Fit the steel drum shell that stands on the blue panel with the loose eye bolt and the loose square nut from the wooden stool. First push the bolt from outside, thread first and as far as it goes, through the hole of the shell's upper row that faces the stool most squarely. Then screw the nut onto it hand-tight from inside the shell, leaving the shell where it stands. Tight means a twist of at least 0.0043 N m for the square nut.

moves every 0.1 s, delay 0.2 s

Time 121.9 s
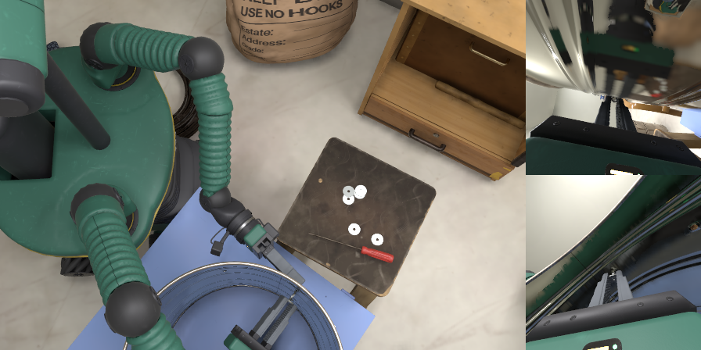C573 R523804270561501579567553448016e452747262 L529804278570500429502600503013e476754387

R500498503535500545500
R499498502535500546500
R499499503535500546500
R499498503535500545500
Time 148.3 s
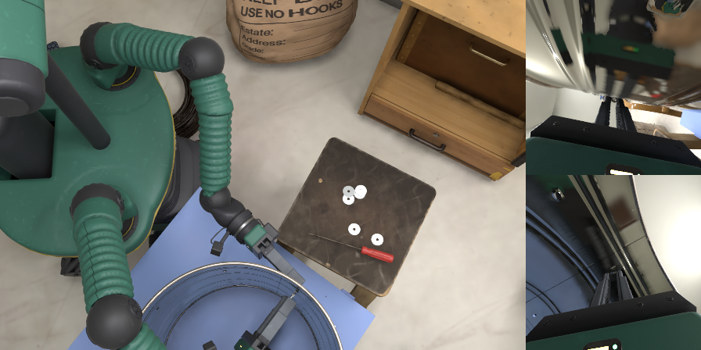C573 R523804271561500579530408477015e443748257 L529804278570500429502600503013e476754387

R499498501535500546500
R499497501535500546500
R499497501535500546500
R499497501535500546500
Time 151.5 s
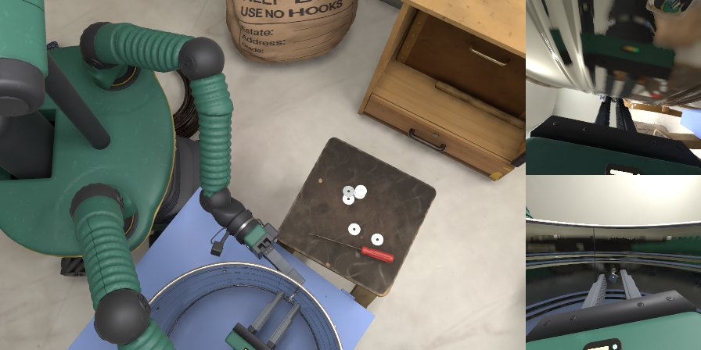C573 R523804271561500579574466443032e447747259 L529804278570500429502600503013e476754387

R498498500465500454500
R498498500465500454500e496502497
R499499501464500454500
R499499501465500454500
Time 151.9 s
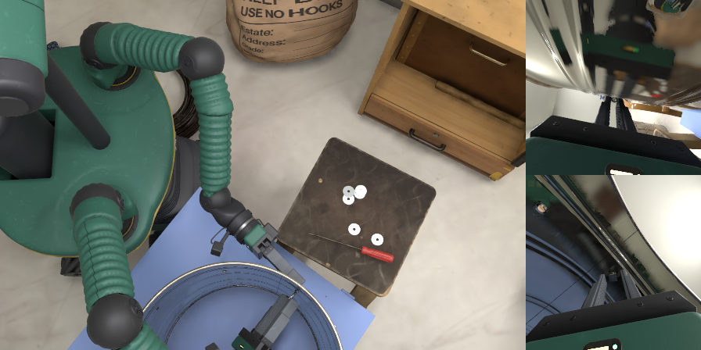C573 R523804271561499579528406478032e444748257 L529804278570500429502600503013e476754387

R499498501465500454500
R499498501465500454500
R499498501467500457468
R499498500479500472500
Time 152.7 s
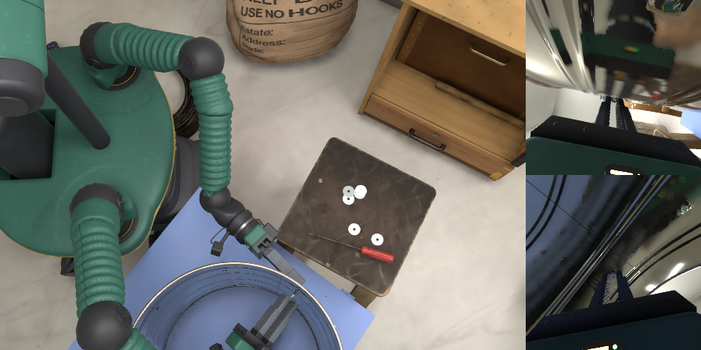C573 R523804271561500579437439548016e439750254 L529804278570500429502600503013e476754387

R499498501514500519500
R499498501528500538500
R499498501534500545500
R499498501535500546500
R499498501535500546500
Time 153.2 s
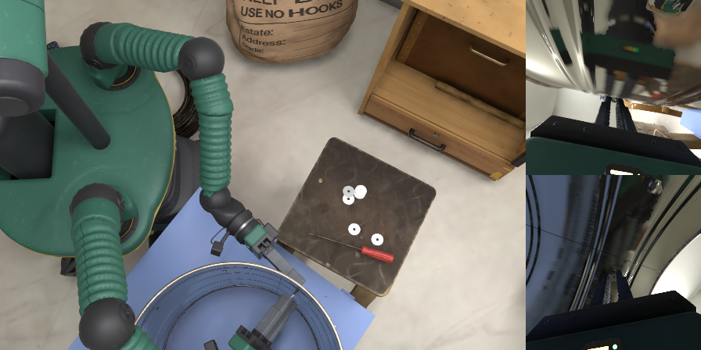C573 R523804271561500579465411528016e440749255 L529804278570500429502600503013e476754387

R499498501535500546500
R499498501535500546500
R499498501535500546500
R499498501535500546500
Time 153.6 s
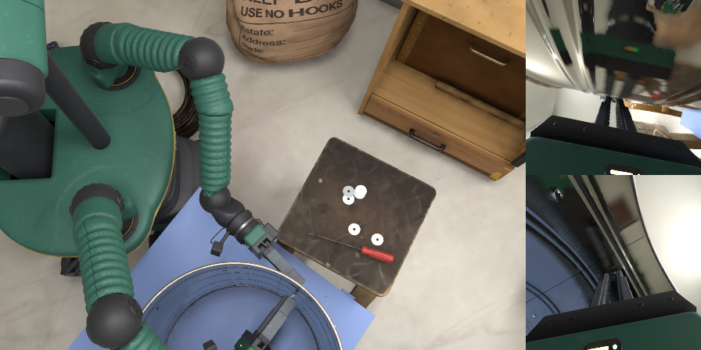C573 R523804271561500579530408477016e443748257 L529804278570500429502600503013e476754387

R499498501535500546500
R499497501535500546500
R499497501535500546500
R499497501535500545500
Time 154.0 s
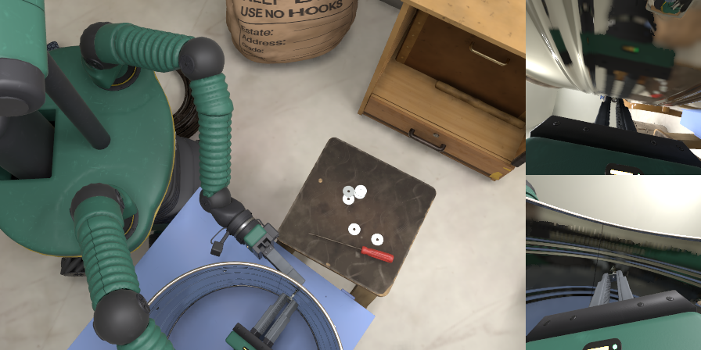C573 R523804271561501579575468442016e446747259 L529804278570500429502600503013e476754387

R499498501535501546500
R499498501535501546500
R499498501535500546500
R500498501535500546500
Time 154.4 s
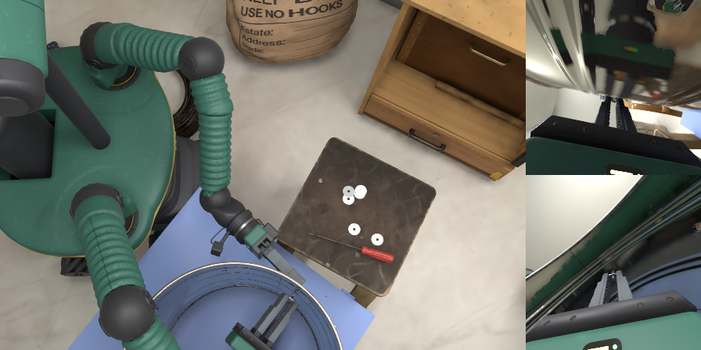C573 R523804271561500579568551447016e449747261 L529804278570500429502600503013e476754387

R500498501535500546500
R499498501535500546500
R499498501535500546500
R499498501535501546500
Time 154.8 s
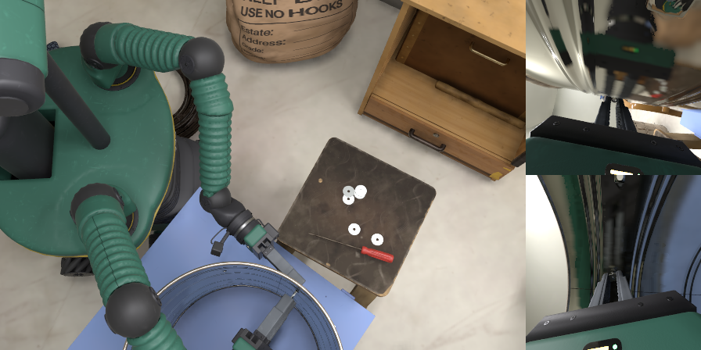C573 R523804271560500580514598489016e451747262 L529804278570500429502600503013e476754387

R499498501532500543516
R499498501520500527500
R500498500508500510500
hold
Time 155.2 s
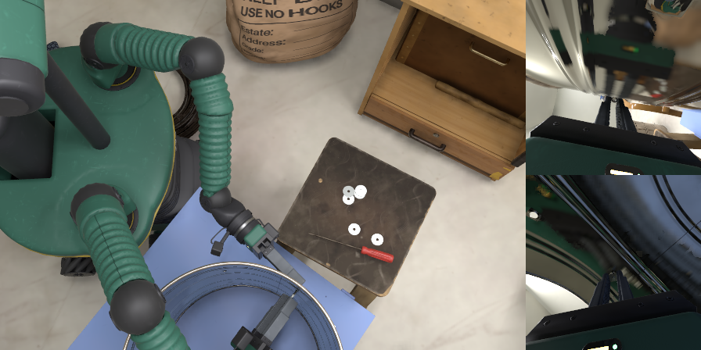C573 R523804271561500579455582535024e453747263 L529804278570500429502600503013e476754387

R499498501497500497500
R499498501485500481500
R499498501473500464500e500502499
R499499500466500455500
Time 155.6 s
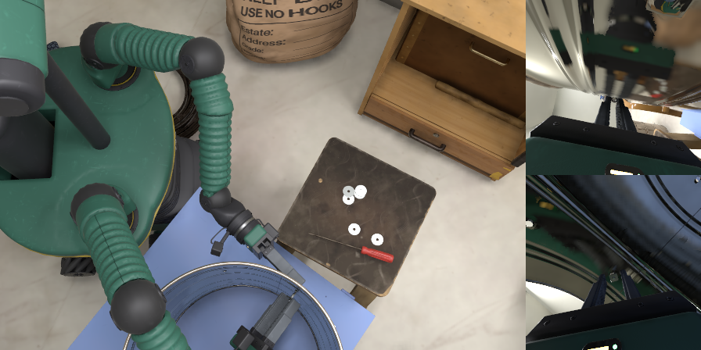C573 R524804271561500579455583534032e454747263 L529804278570500429502600503013e476754387

R499498501465500453500
R499498501465500453500
R499498501465500454500
R498499500465500454500
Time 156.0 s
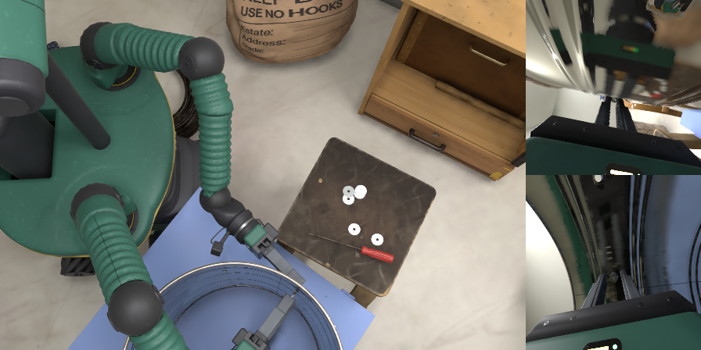C573 R524804271561500579517598487032e452747263 L529804278570500429502600503013e476754387

R498498500465500453500
R499498500465500453500
R499498501465500454500
R499498501465500454500
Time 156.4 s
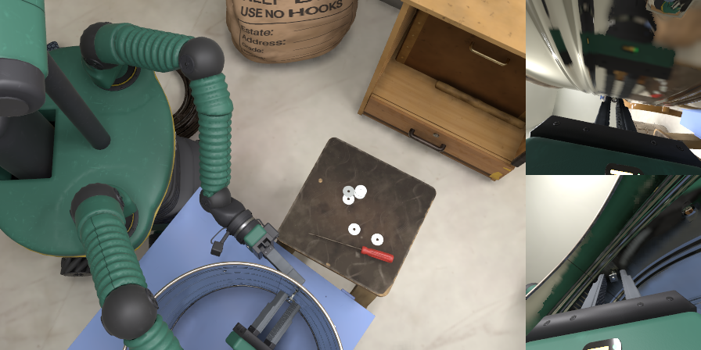C573 R523804271561500579570548446032e450747261 L529804278570500429502600503013e476754387

R499498500465500454500
R499499501465499454500
R499498501465499453500
R499498501465500453500
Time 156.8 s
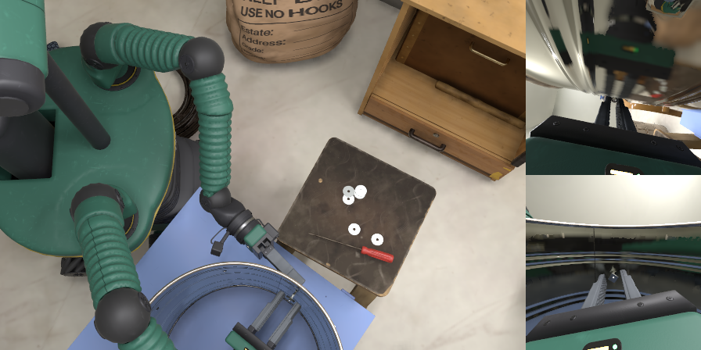C573 R523804271561500579574465443032e447747260 L529804278570500429502600503013e476754387

R499498500465500454500
R499498500465500454500
R499498500465500454500
R499498501465500454500
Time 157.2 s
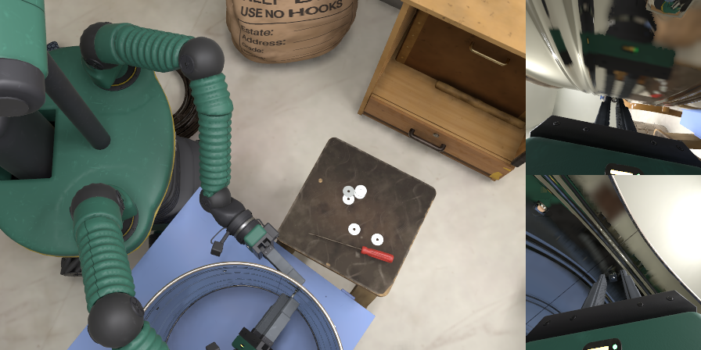C573 R524804271561500579528406479032e444748258 L529804278570500429502600503013e476754387

R499499501465500454500e496503496
R498499501465500453500
R499498501467499456468
R499498500479500473500
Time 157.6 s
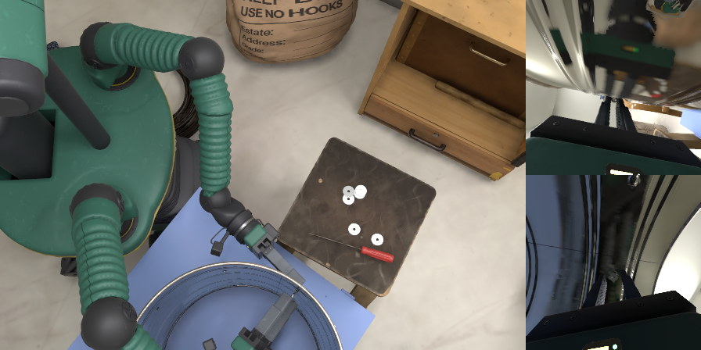C573 R523804271561500579462412529032e441749256 L529804278570500429502600503013e476754387

R499498500492500490500
hold
hold
hold
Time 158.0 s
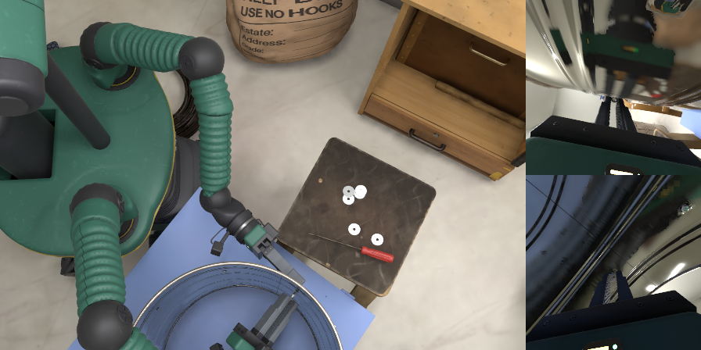C573 R523804271561500579437439548015e439750255 L529804278570500429502600503013e476754387

R499498501514500519500
R499498501529500538500
R499498501535500546500
R499498501535500546500
R499498501535500546500
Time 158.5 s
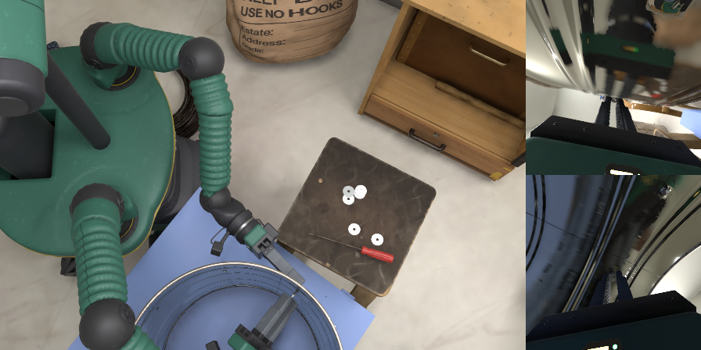C573 R523804271561500579457416533015e441749255 L529804278570500429502600503013e476754387

R499498501535500546500
R499498501535500546500
R499498501535500546500
R499498501535500546500
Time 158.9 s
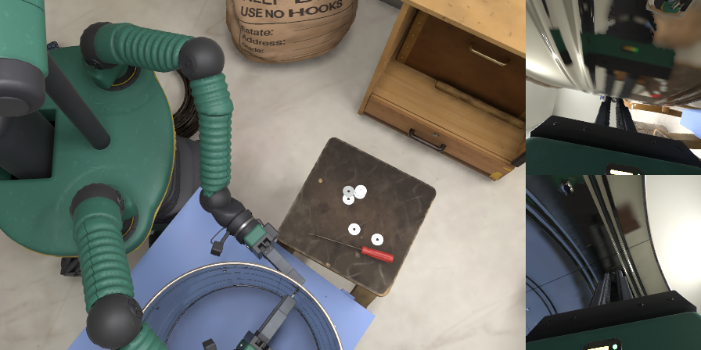C573 R524804271561500579522404483015e444748257 L529804278570500429502600503013e476754387

R499497501535500546500
R499497501535500546500
R499497501535500546500
R499498501535500546500
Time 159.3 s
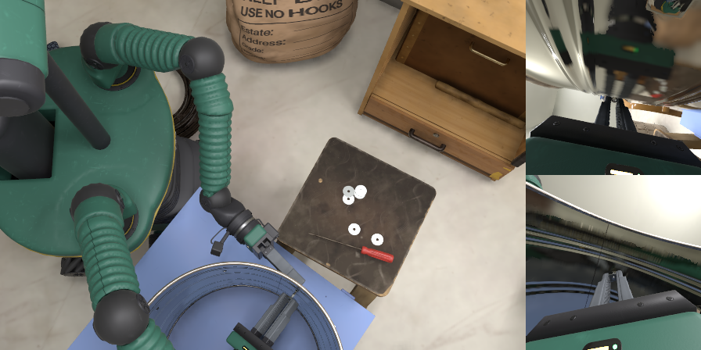C573 R524804271561500579572459445015e447747259 L529804278570500429502600503013e476754387

R499498501535500546500
R499498501535500546500
R499498500535500546500
R499498500534500546500
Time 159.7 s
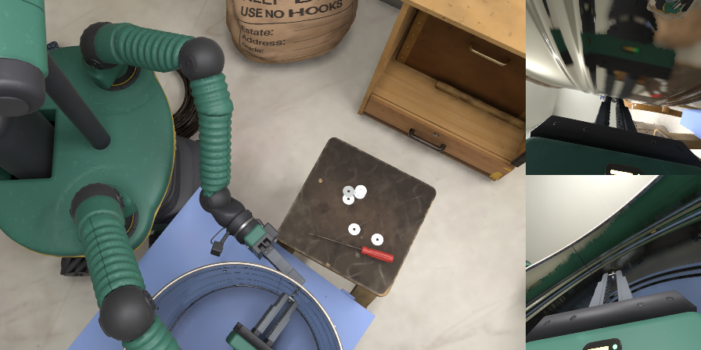C573 R523804271561500579572542445015e449747261 L529804278570500429502600503013e476754387

R499498500534500546500
R499498500535501546500
R499498500535501546500
R499498500535500546500
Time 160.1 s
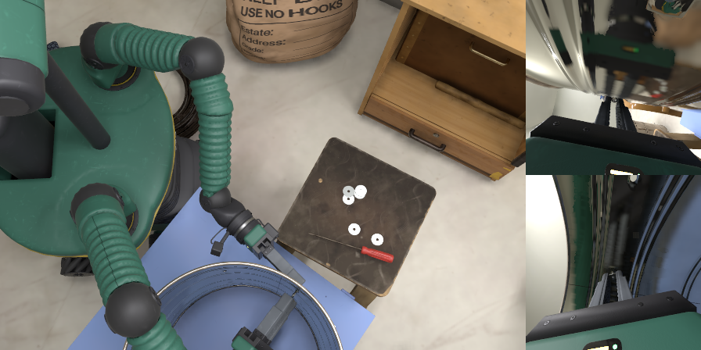C573 R523804271560500580523596483015e452747262 L529804278570500429502600503013e476754387

R499498500532500543517
R499498500520500527500
R499498501508500510500
hold
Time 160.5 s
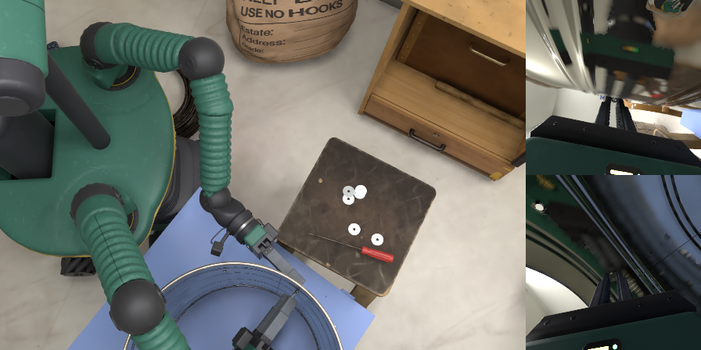C573 R524804271561500579459585532021e453747263 L529804278570500429502600503013e476754387

R499498501498500497500
R499498501485500481500
R499498501472500463500e500501499
R499498501466500455500
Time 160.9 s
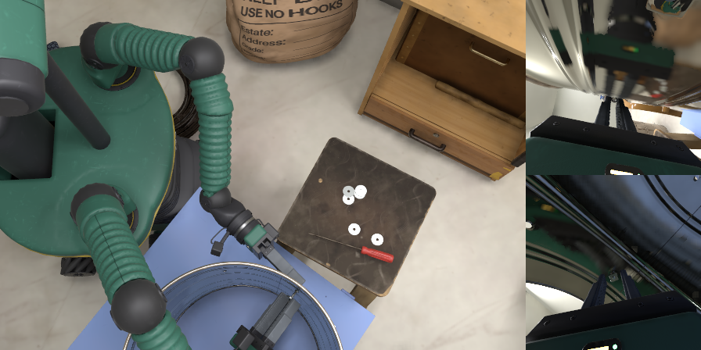C573 R524804271561500579453580537032e454747263 L529804278570500429502600503013e476754387

R499499501465500454500
R499498500465500453500
R499498500465500453500
R499499501465500454500
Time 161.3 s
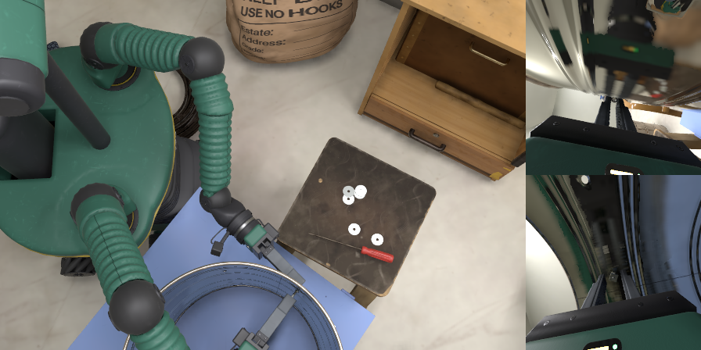C573 R524804271561500579508599493032e453747263 L529804278570500429502600503013e476754387

R499498501465500454500
R499498501465500454500
R499498500465500453500
R499498501465499453500
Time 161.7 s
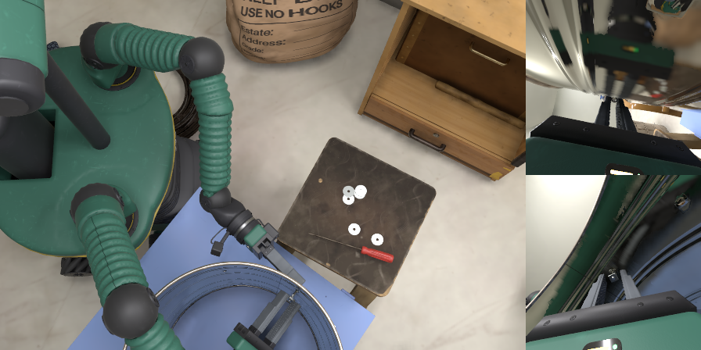C573 R524804271561500579565557450032e450747261 L529804278570500429502600503013e476754387

R499498500465500454500
R499498501465500454500
R498498501465500454500
R499499501465499454500
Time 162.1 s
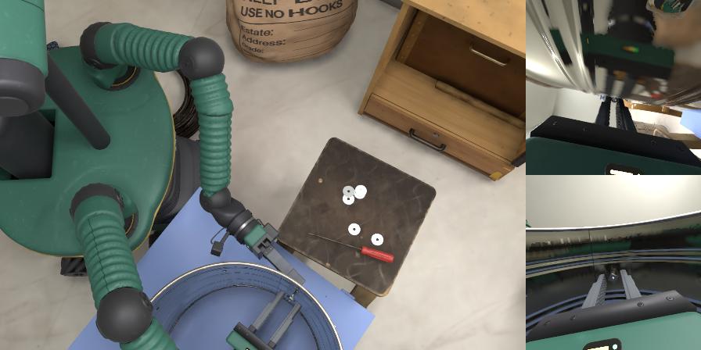C573 R524804271561500579577475441032e447747260 L529804278570500429502600503013e476754387

R499498500465499454500
R499498500465500453500
R499498500465500453500
R499498501465500454500
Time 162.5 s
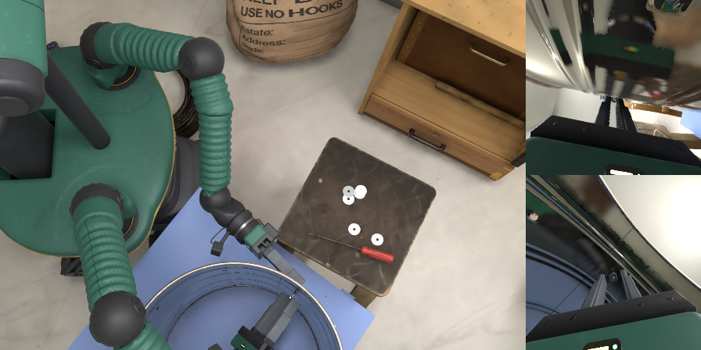C573 R524804271561500579536411473032e444748258 L529804278570500429502600503013e476754387

R499498501465500454500e496503496
R498499501465500454500
R499498500467500457468
R499498500479500473500
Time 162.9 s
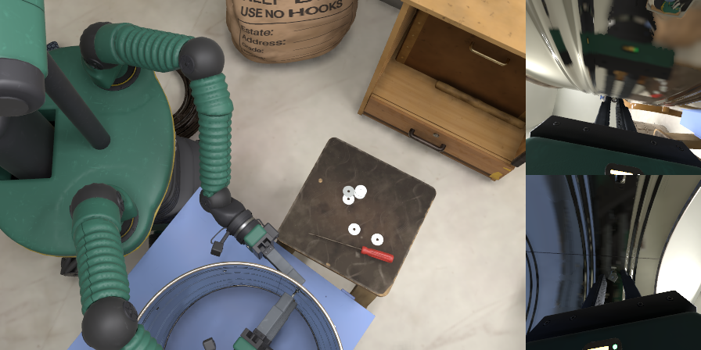C573 R524804271561500579470408523032e441749256 L529804278570500429502600503013e476754387

R499498501492500490500
hold
hold
hold
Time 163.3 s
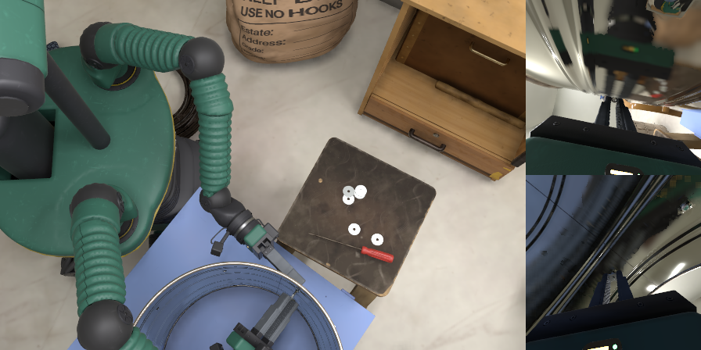C573 R524804271561500579437439548016e439749255 L529804278570500429502600503013e476754387

R499498501514500519500
R499498501529500538500
R499498501535500545500
R499498501535500545500
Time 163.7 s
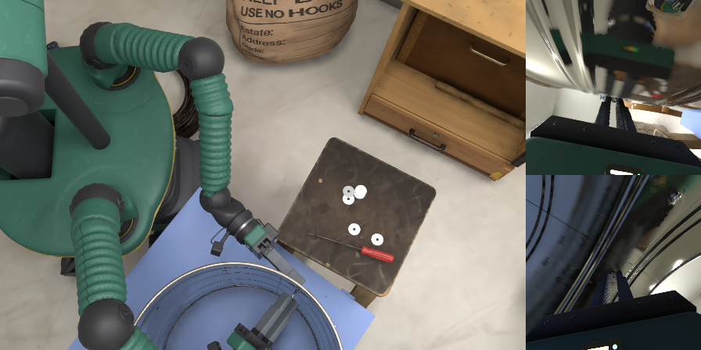C573 R524804271561500579451422539016e440749255 L529804278570500429502600503013e476754387

R499498501535500546500
R499498501535500546500
R499498501535500546500
R499498501535500546500
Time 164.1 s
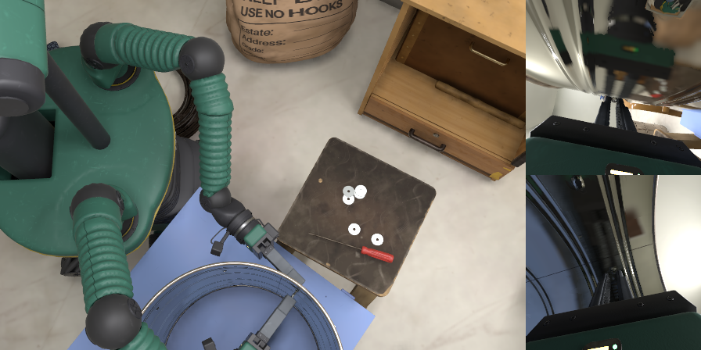C573 R524804271561500579514402489016e443748257 L529804278570500429502600503013e476754387

R499497501535500546500
R499497501535500546500
R499498501535500546500
R499498501535501545500
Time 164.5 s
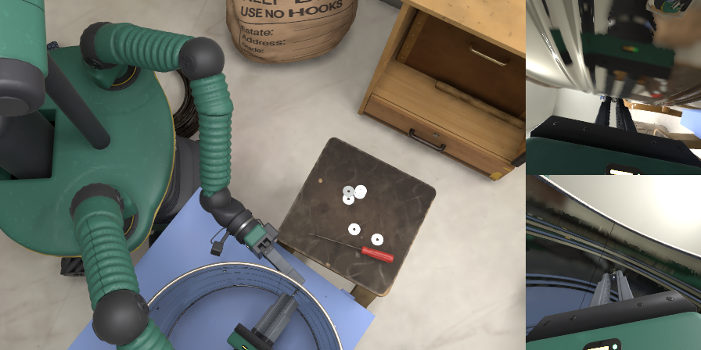C573 R524804271561501579569449448016e446747259 L529804278570500429502600503013e476754387

R499498501535501546500
R500498501535500546500
R500498501535500546500
R500497501535501546500
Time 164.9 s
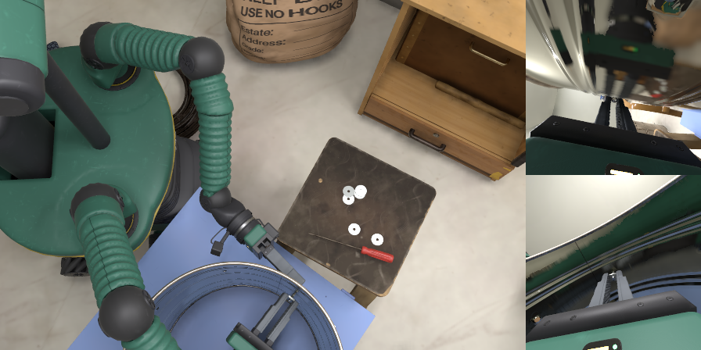C573 R524804271561501580575531442016e449747260 L529804278570500429502600503013e476754387

R499497501535501546500
R499498501535501546500
R499498501535500546500
R500498501535500546500
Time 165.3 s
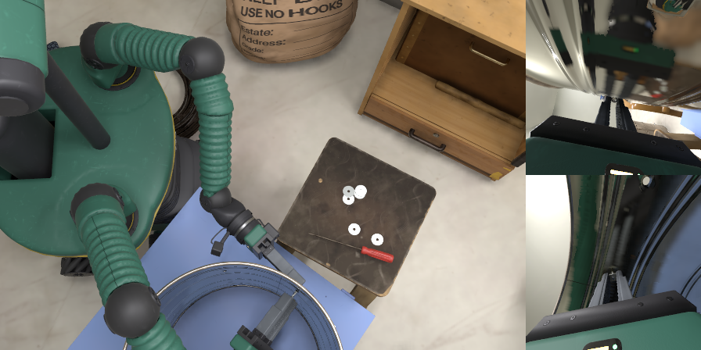C573 R524804271561500579531592476016e451747262 L529804278570500429502600503013e476754387

R500498501535500546500
R500498501532500543516
R499498501520500527500
R499498501508500510500
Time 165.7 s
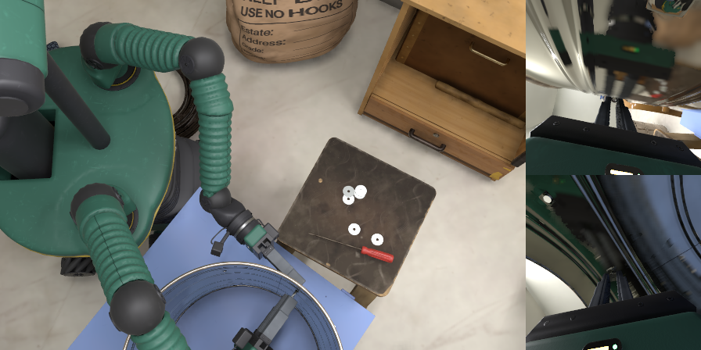C573 R524804271560500580465590527016e453747263 L529804278570500429502600503013e476754387

hold
R499498501497500497500
R499498501485500481500e501500501
R499498501473500464500
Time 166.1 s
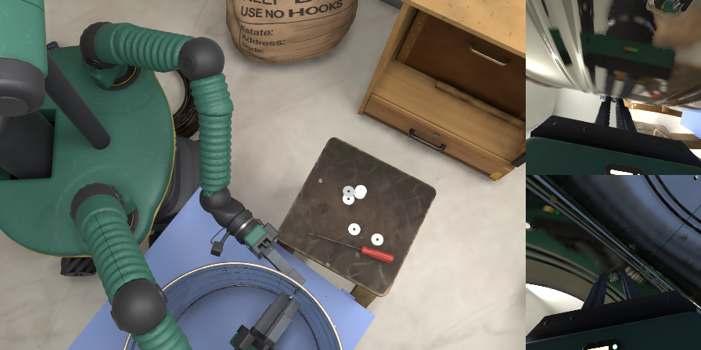C573 R524804271561499580452579537032e454747263 L529804278570500429502600503013e476754387

R499499501466500455500
R499499500465500453500
R499498500465500453500
R499498500465500453500
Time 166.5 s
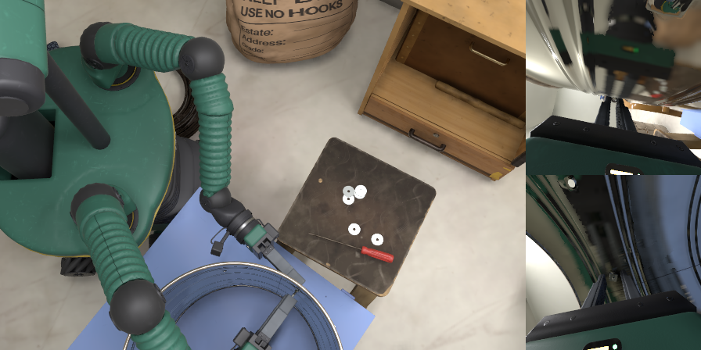C573 R524804271561500580500600500032e453747263 L529804278570500429502600503013e476754387

R499498501465500454500
R499498501466500454500
R499498501466500453500
R499499500465500453500
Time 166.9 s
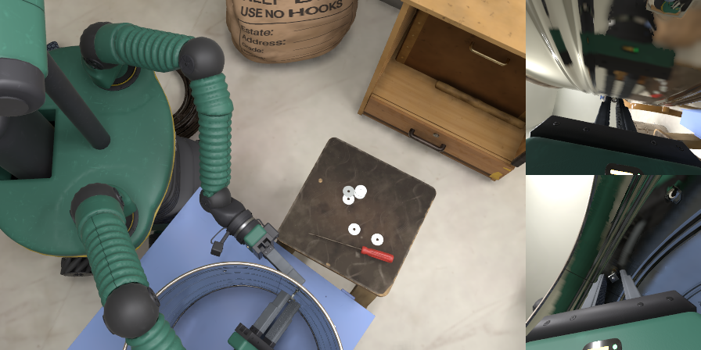C573 R524804271561500579560566454032e451747262 L529804278570500429502600503013e476754387

R499498501465500453500
R499498500465500454500
R499498501465500454500
R499498501465500454500
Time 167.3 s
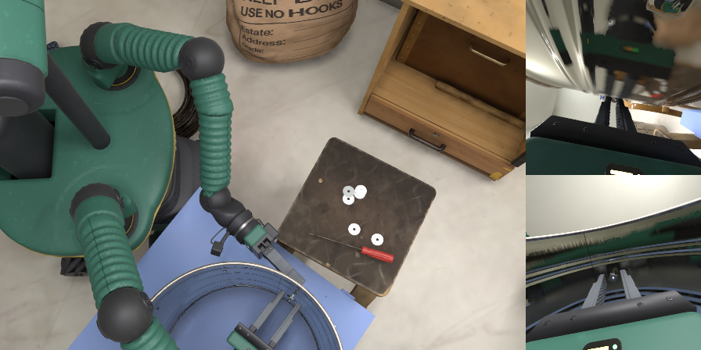C573 R524804271561500579578486440032e448747260 L529804278570500429502600503013e476754387

R499498501465500454500e497502497
R498498500465500453500
R499498501465499453500
R499498501465500454500
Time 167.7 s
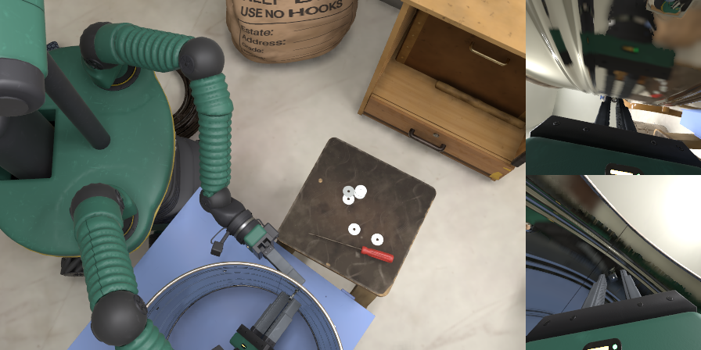C573 R524804271561500579543416467032e446747259 L529804278570500429502600503013e476754387

R499498500465500454500
R498498500465500454500
R499499500465500454500
R499499501467500457468
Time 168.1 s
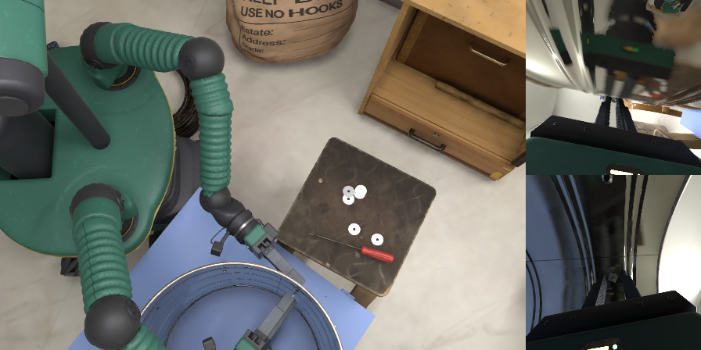C573 R524804271561500579478404517032e443748257 L529804278570500429502600503013e476754387

R499498501479500472500
hold
hold
hold
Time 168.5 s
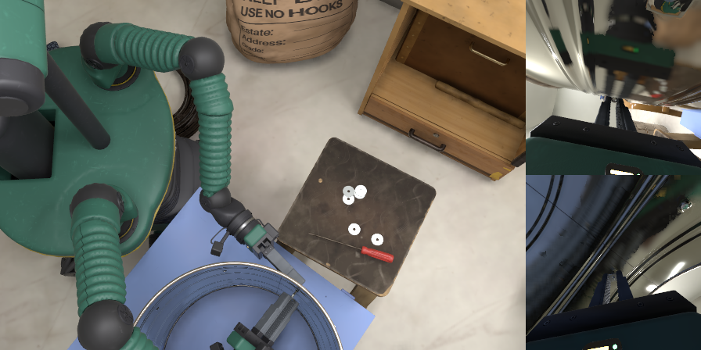C573 R524804271561500579437439548016e439749255 L529804278570500429502600503013e476754387

R499498501500500500500
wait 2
R499498501514500519500
R499498501528500538500
R499498501534500545500
R499498501535500546500
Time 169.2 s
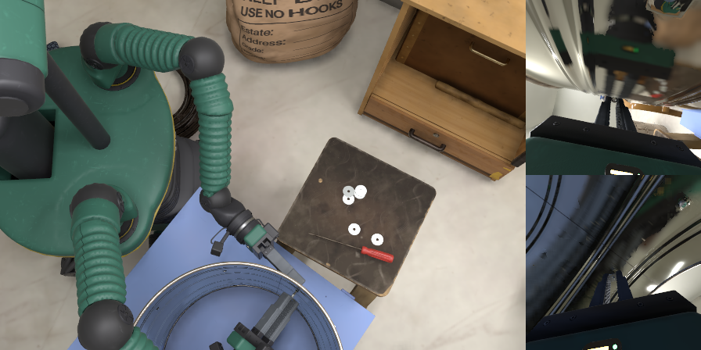C573 R524804271561500579444429543015e440749255 L529804278570500429502600503013e476754387

R499498501535500546500
R499498501535500546500
R499498501535500546500
R499498501535500546500
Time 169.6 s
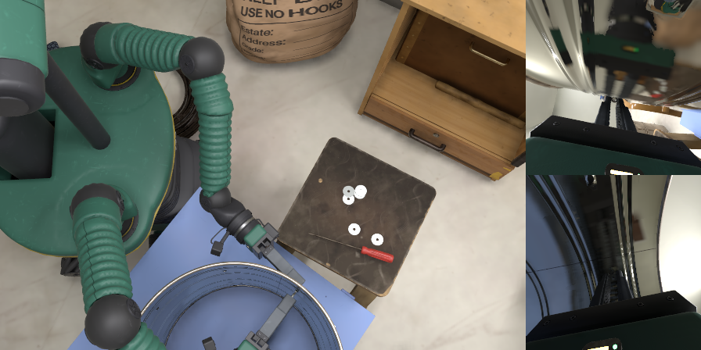C573 R524804271561500579506400496015e443748257 L529804278570500429502600503013e476754387

R499498501535500546500
R499497501535500546500
R499497501535500546500
R499498501535500546500
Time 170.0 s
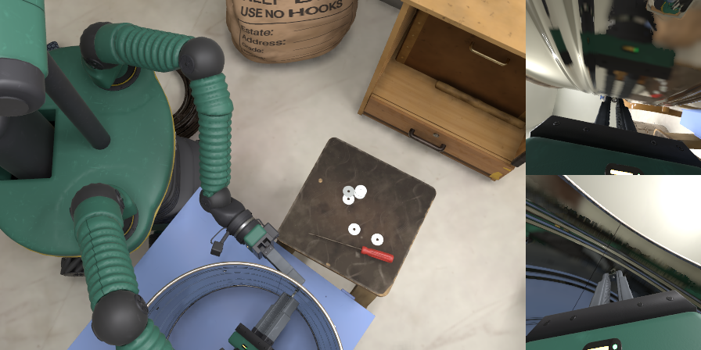C573 R524804271561500579564440452015e446747259 L529804278570500429502600503013e476754387

R499498501535500546500
R499498501535500546500
R499498501535501546500
R499498501535501546500
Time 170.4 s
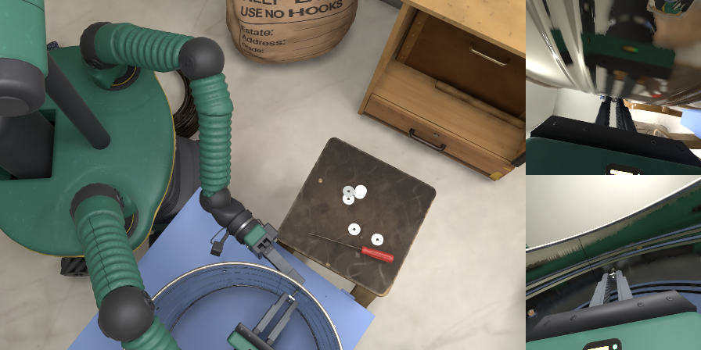C573 R524804271561500580578521441015e449747260 L529804278570500429502600503013e476754387

R499498501535500546500
R500498501535500546500
R500498500535500546500
R500498501535500546500e509502504
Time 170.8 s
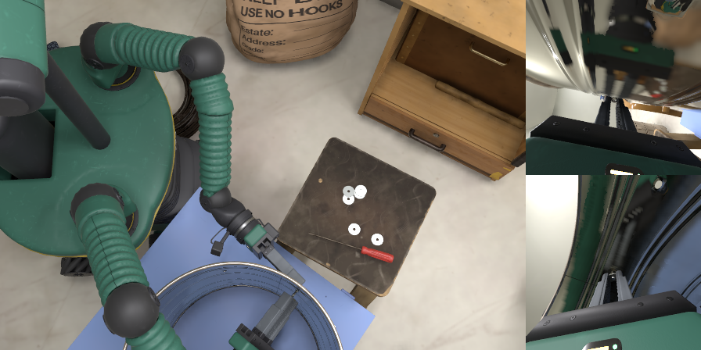C573 R524804272561500579538588471015e451747262 L529804278570500429502600503013e476754387

R499498501535500546500
R499498501532500543517
R499498501520500527500
R499498500507500510500
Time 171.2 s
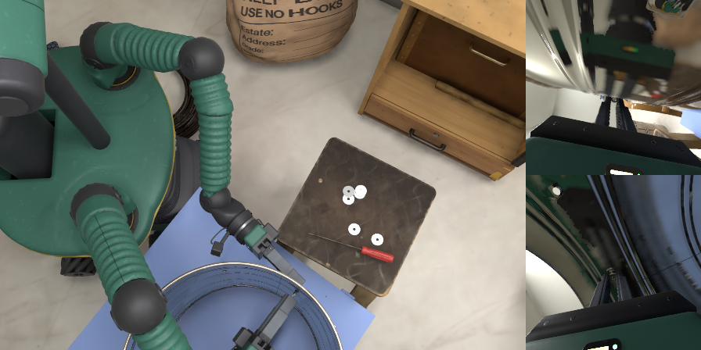C573 R524804272561500580473594521015e454747264 L529804278570500429502600503013e476754387

R499498500501500502500
R499498501498500497500
R499498501486500481500
R499498501472500463500
